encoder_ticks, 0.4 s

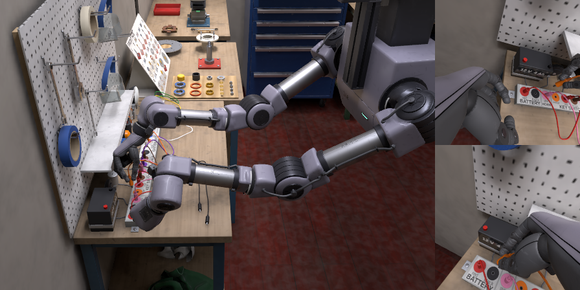R joints 54 -11 49 5 -69 21, 739 -98 139, -7 39 -92, 99 -10 -12, 3, tips 15 38 125, 21 55 126, 5 56 125, -12 43 56, -28 40 51. L joints 52 -10 52 24 -82 38, 682 42 126, -29 -72 -63, -86 -9 50, 10, tips 16 -28 108, 22 -64 110, 5 -43 74, -11 -40 66, -27 -38 60. Torso joints 523. Base. Camera 682 1027 1000, -16 -81 -56, -98 19 0
2666,1925,2604,2100,1265,2285,3,15,38,125,21,55,126,5,56,125,-12,43,56,-28,40,51,2635,1940,2637,2316,1114,2485,10,16,-28,108,22,-64,110,5,-43,74,-11,-40,66,-27,-38,60,523,0,0,2048

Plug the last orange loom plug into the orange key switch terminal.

2620,1874,2605,1738,1266,2499,0,18,61,116,20,42,121,5,46,120,-12,43,56,-28,40,51,2634,1940,2637,2316,1114,2485,11,16,-28,109,23,-65,110,5,-43,74,-11,-40,66,-27,-38,59,523,0,0,2048
